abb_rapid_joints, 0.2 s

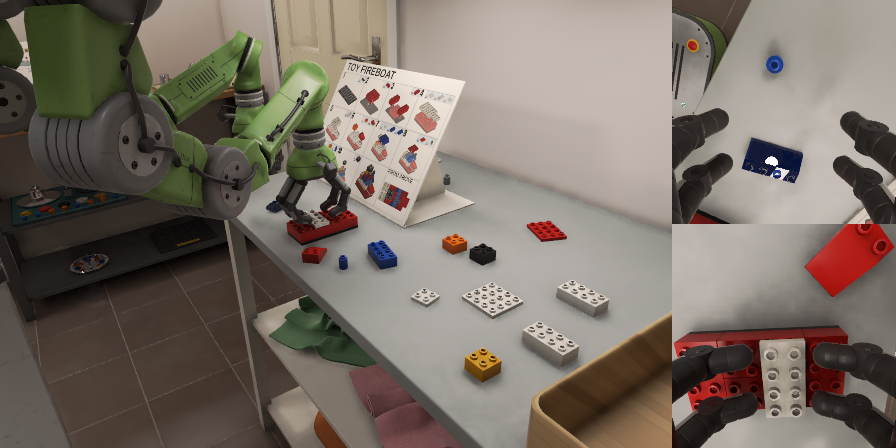R joints -22 -11 54 64 128 137 -15, 464 -44 37, 0 0 -100, -96 26 0, 37, tips 18 -27 130, 18 26 130, -18 26 130, -18 -26 130. L joints -2 -11 63 59 123 144 -37, 500 183 75, 0 0 -100, 95 31 -1, 78, tips 19 47 146, 18 -47 147, -18 -47 146, -18 47 147. Torso joints 708. Base. Camera -128 -745 469, 61 66 -44, 71 -70 -7
T_ROB_R: MoveAbsJ [-21.9,-10.8,54.3,64.0,127.7,137.4,-15.0], vmax, fine, tool0;
T_ROB_R: g_MoveTo 36.8;
T_ROB_R: Set_thumb [18.3,-26.6,130.4];
T_ROB_R: Set_index [18.4,26.2,130.2];
T_ROB_R: Set_middle [-18.4,26.1,130.4];
T_ROB_R: Set_ring [-18.4,-26.1,130.3];
T_ROB_L: MoveAbsJ [-2.0,-11.3,62.9,59.3,122.9,144.2,-37.0], vmax, fine, tool0;
T_ROB_L: g_MoveTo 78.1;
T_ROB_L: Set_thumb [18.8,47.0,146.4];
T_ROB_L: Set_index [18.4,-47.1,146.8];
T_ROB_L: Set_middle [-18.4,-46.9,146.4];
T_ROB_L: Set_ring [-18.4,46.5,146.8];
Set_torso [707.8];
Set_base [0.0,0.0,0.0];

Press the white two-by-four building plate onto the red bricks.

T_ROB_R: MoveAbsJ [-22.0,-10.8,54.6,63.8,127.4,137.8,-15.2], vmax, fine, tool0;
T_ROB_R: g_MoveTo 36.9;
T_ROB_R: Set_thumb [18.3,-26.1,130.9];
T_ROB_R: Set_index [18.4,26.5,130.2];
T_ROB_R: Set_middle [-18.4,25.9,130.0];
T_ROB_R: Set_ring [-18.4,-25.5,129.9];
T_ROB_L: g_MoveTo 77.6;
T_ROB_L: Set_thumb [18.8,46.8,146.4];
T_ROB_L: Set_index [18.4,-46.8,146.8];
T_ROB_L: Set_middle [-18.4,-47.0,146.4];
